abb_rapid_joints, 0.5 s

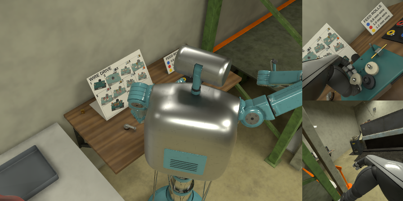R joints -20 123 10 141 -132 98 25, 394 -464 422, 80 -30 -52, -38 -92 -4, 96, tips 15 -12 123, 21 106 124, 4 106 125. L joints 23 9 -40 95 -18 -105 86, 445 168 93, 0 0 -100, -58 -81 0, 32, tips 14 -22 124, 24 -68 126, 6 -70 125. Torso joints 468. Base. Camera -844 -10 1461, 66 15 -73, 22 -98 0
T_ROB_R: MoveAbsJ [-20.4,123.3,9.7,141.3,-132.3,98.4,25.4], vmax, fine, tool0;
T_ROB_R: g_MoveTo 96.0;
T_ROB_R: Set_thumb [15.0,-12.0,123.1];
T_ROB_R: Set_index [21.2,105.6,124.3];
T_ROB_R: Set_middle [4.0,106.3,125.3];
T_ROB_L: MoveAbsJ [22.9,9.1,-40.4,94.6,-17.5,-105.4,86.4], vmax, fine, tool0;
T_ROB_L: g_MoveTo 32.2;
T_ROB_L: Set_thumb [14.2,-21.7,124.0];
T_ROB_L: Set_index [23.6,-67.9,125.5];
T_ROB_L: Set_middle [6.0,-69.8,125.0];
Set_torso [467.9];
Set_base [0.0,0.0,0.0];

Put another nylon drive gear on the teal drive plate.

T_ROB_R: MoveAbsJ [-20.5,123.4,9.8,141.3,-132.3,98.4,25.4], vmax, fine, tool0;
T_ROB_L: MoveAbsJ [22.3,9.0,-40.5,92.8,-17.8,-103.4,87.2], vmax, fine, tool0;
T_ROB_L: g_MoveTo 17.6;
T_ROB_L: Set_thumb [14.5,-31.8,122.1];
T_ROB_L: Set_index [22.8,-62.4,124.4];
T_ROB_L: Set_middle [5.8,-64.9,123.8];
